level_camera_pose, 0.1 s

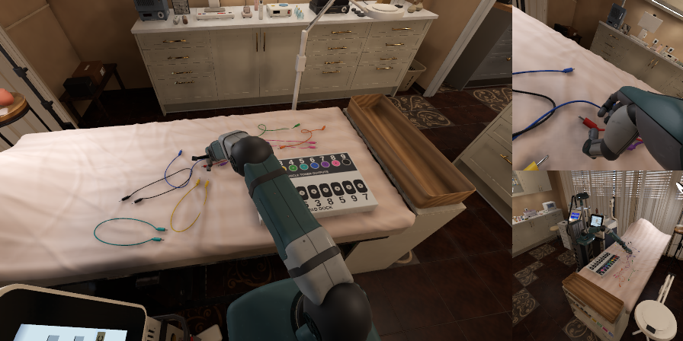R -227 786 718, -26 97 -4, -15 0 99, 15, tips 17 25 106, 17 68 108, 6 44 74. Base. Head -12 49. Camera 798, 0 75 66, 100 0 0
R443696430474597496485500599015t500500500i500500500m500500500 B500500500 E500500

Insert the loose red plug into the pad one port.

R442699429474597495484501599016i500500501
